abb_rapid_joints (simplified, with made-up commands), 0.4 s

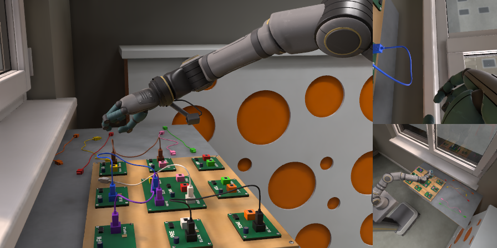R joints 3 59 -47 71 -61 -56 36, 676 -242 933, 60 -32 -73, 70 64 30, 12, tips 14 22 90, 15 56 91, 6 36 62. Torso joints 509. Base. Camera 671 601 1133, -17 -96 -22, -98 18 -1
MoveAbsJ [3.3,59.3,-47.5,71.4,-60.5,-55.5,36.0], v10, fine, tool0;
g_MoveTo 11.8;
Set_thumb [14.3,21.8,90.0];
Set_index [14.6,56.3,91.4];
Set_middle [5.6,36.1,61.9];
Set_torso [508.7];
Set_base [0.0,0.0,0.0];

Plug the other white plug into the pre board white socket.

MoveAbsJ [4.6,66.2,-49.9,64.1,-66.7,-59.0,25.1], v80, fine, tool0;
g_MoveTo 11.7;
Set_thumb [14.3,21.6,90.0];
Set_index [14.6,56.4,91.3];
Set_middle [5.6,36.1,62.0];
Set_base [0.1,0.1,0.0];
